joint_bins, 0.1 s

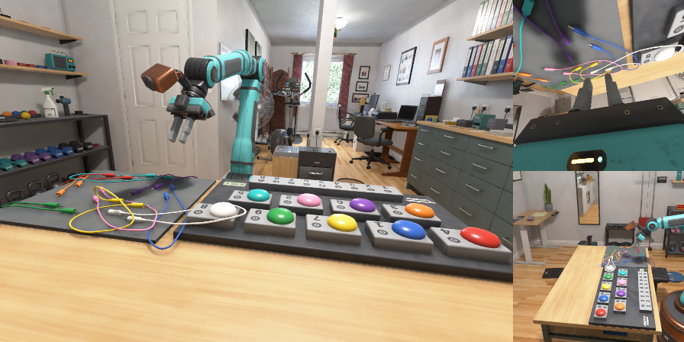R joints -7 -22 124 -4 43 8, 555 46 168, 58 2 -82, -2 100 1, 24. Base. Camera 1115 511 289, -89 -35 -29, -38 92 3

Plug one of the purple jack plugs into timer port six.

136 128 137 141 111 110 56 128 128 128
